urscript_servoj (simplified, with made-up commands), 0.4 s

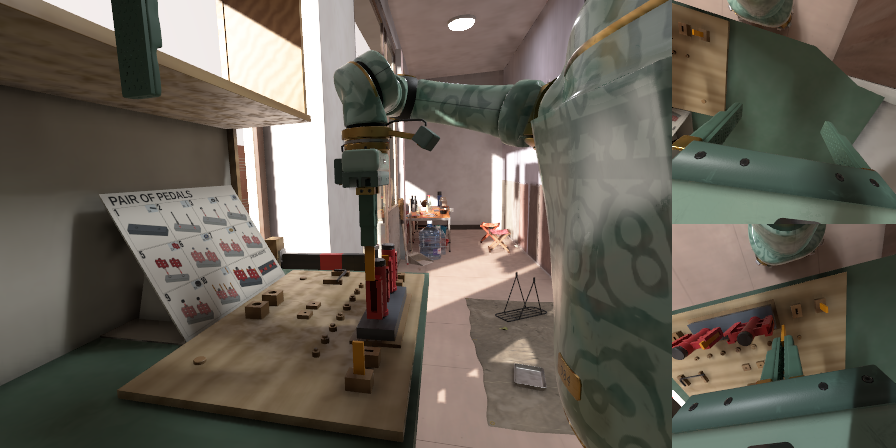R joints 120 36 -100 127 132 -97 120, 378 -113 988, 1 1 -100, 3 100 1, 4. L joints 136 51 -99 101 163 -131 99, 460 269 1141, 0 0 -100, 0 100 0, 110. Torso joints 269. Base. Camera 299 397 1078, 24 -96 -13, -97 -24 -5
right: servoj([2.0957, 0.6244, -1.7538, 2.2182, 2.3112, -1.6947, 2.0980])
right: rq_move(246)
left: servoj([2.3707, 0.8961, -1.7320, 1.7659, 2.8411, -2.2796, 1.7212])
left: rq_move(0)
set_torso([0.269])
set_base([0.000, 0.000, 0.0000])

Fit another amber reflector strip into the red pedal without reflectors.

right: servoj([2.1522, 0.9311, -1.7496, 2.2989, 2.4173, -1.8414, 1.9609])
right: rq_move(254)
left: servoj([2.3655, 0.8966, -1.7313, 1.7664, 2.8360, -2.2771, 1.7190])
set_torso([0.270])
set_base([0.000, 0.000, -0.0001])
